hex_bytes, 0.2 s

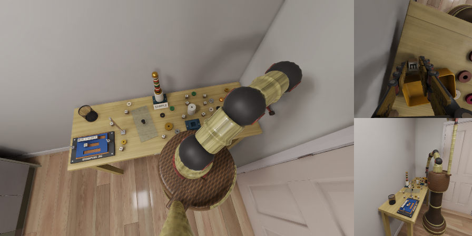R 568 1026 513, -1 100 -1, -85 -2 -52, 29. Camera 1068, 0 90 43, 100 0 0

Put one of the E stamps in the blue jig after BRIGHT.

800800800800800800E5B
